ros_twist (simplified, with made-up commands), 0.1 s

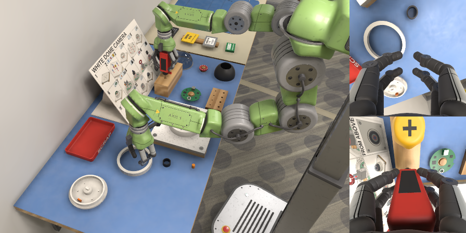R 672 -51 146, -3 1 -100, -97 -22 3, 32, tips 19 -22 145, 18 25 146, -18 27 147, -18 -24 146. L 441 406 130, 0 0 -100, -96 28 0, 19, tips 18 18 146, 18 -18 146, -18 -18 146, -18 18 146. Base. Camera -27 900 1042, 38 -57 -72, -82 -57 2

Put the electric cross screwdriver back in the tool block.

right_twist: {linear: {x: -0.002, y: 0.000, z: 0.006}, angular: {x: 0.00, y: 0.00, z: 0.00}}
right_gripper: {position: 0.019}
right_thumb: {thumb_x: 0.001, thumb_y: -0.090, thumb_z: 0.020}
right_index: {index_x: 0.000, index_y: 0.121, index_z: 0.040}
right_middle: {middle_x: 0.000, middle_y: 0.141, middle_z: 0.030}
right_ring: {ring_x: 0.000, ring_y: -0.121, ring_z: 0.040}
left_twist: {linear: {x: 0.000, y: 0.000, z: 0.000}, angular: {x: 0.00, y: 0.00, z: 0.00}}
left_gripper: {position: 0.020}
left_thumb: {thumb_x: 0.000, thumb_y: 0.000, thumb_z: 0.000}
left_index: {index_x: 0.000, index_y: 0.000, index_z: 0.000}
left_middle: {middle_x: 0.000, middle_y: 0.000, middle_z: 0.000}
left_ring: {ring_x: 0.000, ring_y: 0.000, ring_z: 0.000}
cmd_vel: {linear: {x: 0.000, y: 0.000}, angular: {z: 0.00}}
